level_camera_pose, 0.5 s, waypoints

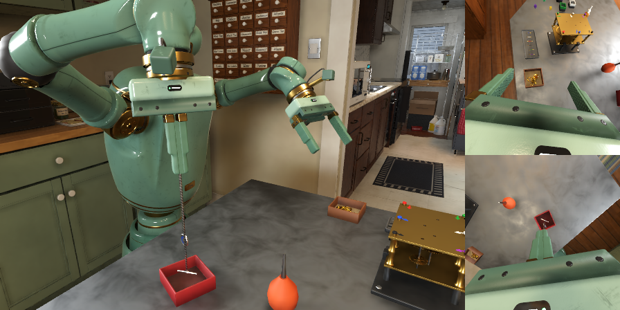R -78 142 411, 6 99 -15, -94 0 -35, 0. L 226 186 680, 41 71 -57, -81 0 -58, 110. Camera 356, -1 30 95, 100 2 0
R480535353506599485406500465000 L556547420541571443419500442110

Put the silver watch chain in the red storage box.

R480566353506599485406500465000
